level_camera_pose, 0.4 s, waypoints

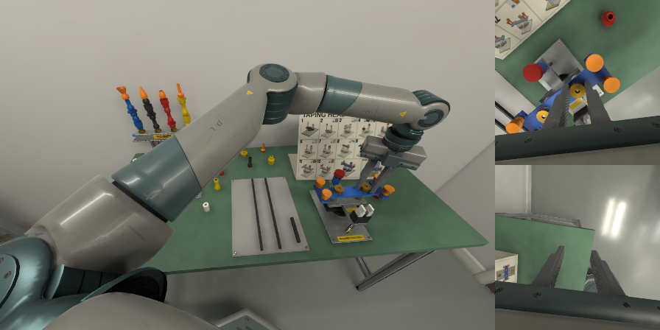R 783 347 316, 0 100 0, 8 0 -100, 52. L 383 426 365, 0 100 0, 89 0 -45, 29. Base. Head 26 42. Camera 579, 0 67 74, 100 0 0
R696587329500600500508500400052 L596607341500600500589500455029 B500500500 E500500

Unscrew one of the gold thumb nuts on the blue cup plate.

L596607341500600500584500554023
